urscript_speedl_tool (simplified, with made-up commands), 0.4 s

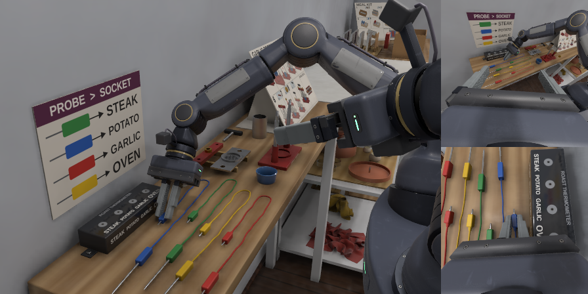R -121 494 788, -23 77 -60, -94 0 35, 12. L 124 172 481, -47 41 78, 84 -8 54, 110. Base. Camera 512, 0 39 92, 100 0 0

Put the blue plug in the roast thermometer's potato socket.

right: speedl(in_tool([0.045, 0.002, -0.044, -0.08, 0.01, -0.15]), a=5)
right: rq_move(254)
left: speedl(in_tool([0.000, 0.000, 0.000, 0.00, 0.00, 0.00]), a=5)
left: rq_move(0)
set_base([0.000, 0.000, 0.000])
